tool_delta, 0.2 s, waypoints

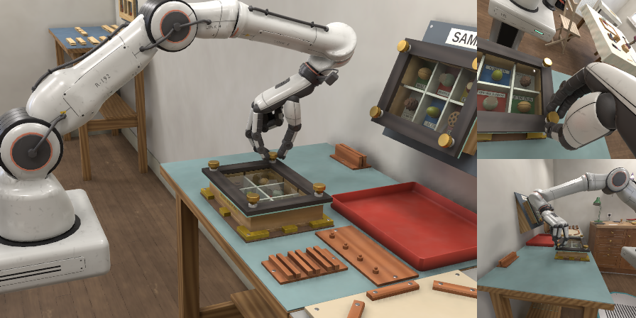R 91 460 1365, -1 100 1, -100 -1 7, 16, tips 21 49 176, 34 86 178, 9 87 178, -14 61 79, -31 59 72. Base. Camera 555, 0 33 94, 100 -1 0

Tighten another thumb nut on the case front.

R501499499500500497499t500499500i500501500m500501500r500500500l501500500 B500500500
